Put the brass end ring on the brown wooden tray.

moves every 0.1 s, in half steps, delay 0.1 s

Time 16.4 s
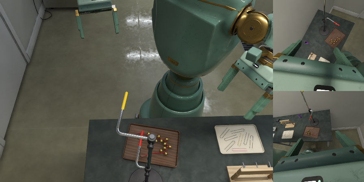C555 R468645409517565426402501479110e435640511 L565640337458583463469525592110e657616362

hold
R500506500e499510499 L500506500
R499522499e497532492 L499520499e501508507
R499538499e494550489 L499538499e501520510
R499548499501500499500e492558489 L499546499e501532507
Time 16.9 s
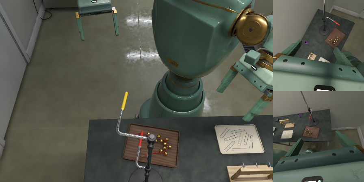C555 R468648409517565426402501479110e435643511 L565643336458583463469525592110e657617362

R500548500e493556490 L500548500e501540504
R501538501e493550490 L503538500e503532508
R503520503499500501500e492538489 L504522504e501522513
Re494520491 Le501506510
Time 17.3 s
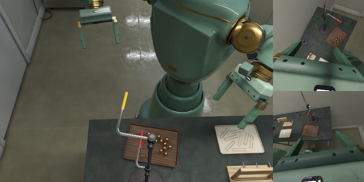C555 R468657409517566426402502479110e433655509 L565652336458583463469525592110e658624364

R503498503 L501498501
hold
R501502501
hold
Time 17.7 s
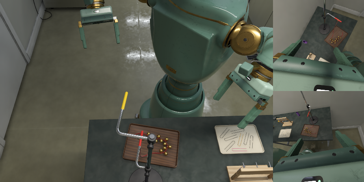C555 R469657410517565426402501479110e433657508 L565652337458583463469525592110e658625365

R507504490500500500493
R524510476501504501500
R543516458504508504487
R558522442507510504500
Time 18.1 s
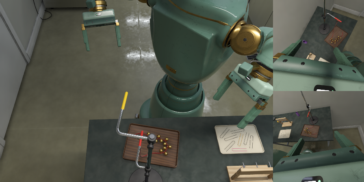C555 R470658407516566426402501480103e432657504 L565652337458583463469525592110e658625365

R567526431507512504493
R570530428507514504500
R570532425507516507493
R568534424508516509500
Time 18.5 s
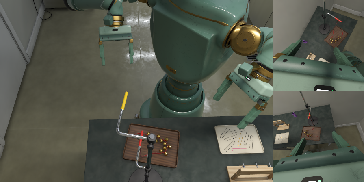C555 R485665392506571429401498490082e432655479 L565653336458583463469525592110e658625365

R567534422510516507493
R565536421508516506500e556456386
R561538420508518506493e564438397
R554540418508518509500e570434408
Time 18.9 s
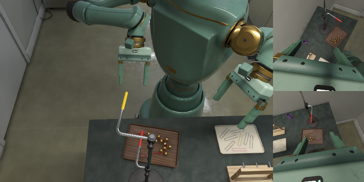C555 R499673375494575435400493501068e441649452 L565653336458583463469525592110e658625365

R546542415507516507493e578440417
R537546415508514506500e577464427
R523546418507512504495e572492437
R512544426506510503500e560504452
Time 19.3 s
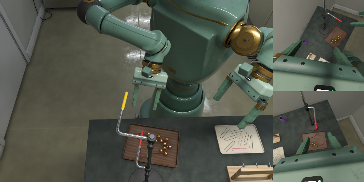C555 R507681359484579440401488511061e456637434 L565653336458583463469525592110e658625365

R502540439503510503500e547506465
R496532453503506503500e537506475
R493522467501504501500e521512485
R496510484
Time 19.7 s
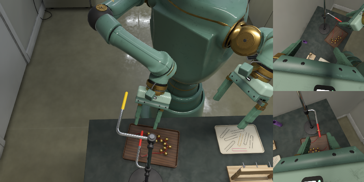C555 R508690345477580445403484518056e467638426 L565652336458583463469525592110e658625365

R497504497
hold
hold
R496514493500500500497
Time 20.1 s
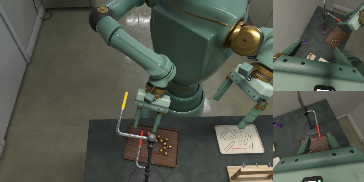C555 R507691344477580445403484518056e468639425 L565653336458583463469525592110e658625365

R490528484500500500492
R487536482
R487534482500498500496
R492530483
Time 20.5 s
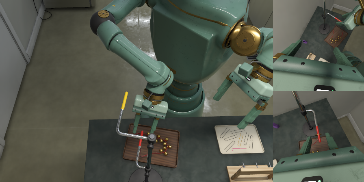C555 R505697340477580445403484518044e469643424 L565653336458583463469525592110e658625365

R493524484
R496518487
R497510492
hold
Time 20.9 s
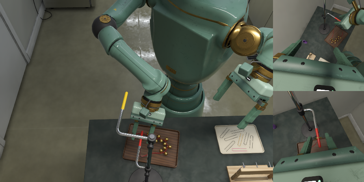C555 R504701337477580445403484517044e470647423 L565653336458583463469525592110e658625365

R499500501
R499500501500500500474
hold
hold
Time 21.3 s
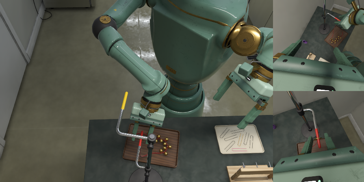C555 R504702337477580445403484517025e470648423 L565653336458583463469525592110e658625365

hold
hold
R501498501500500500494
hold
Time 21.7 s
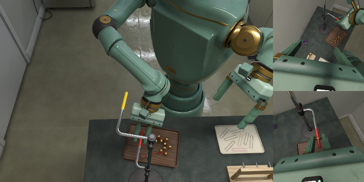C555 R504702337477580445403484517024e470648423 L565653336458583463469525592110e658625365

hold
R500500500
hold
R500498503
R501494507
R501490513
R504492521
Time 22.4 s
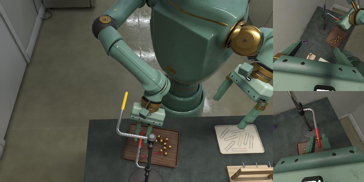C555 R504701337477580445403484517024e470647423 L565653336458583463469525592110e658625365

R507496530
R507498538e483482511
R506498540e486470511
R507500535e491474508
